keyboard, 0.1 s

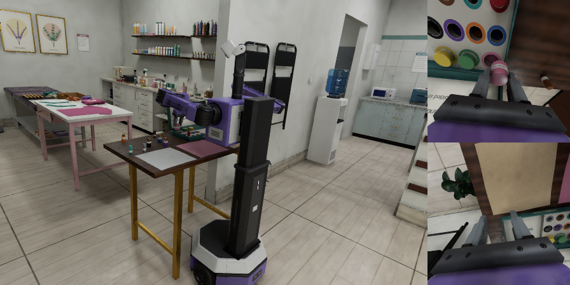R 190 397 1974, 0 100 0, -68 0 -73, 50. L -235 486 1881, -18 97 18, -74 -1 -67, 38. Base. Camera 579, 2 31 95, 100 -7 0

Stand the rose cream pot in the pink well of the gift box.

L> d1 f7 w1 x5
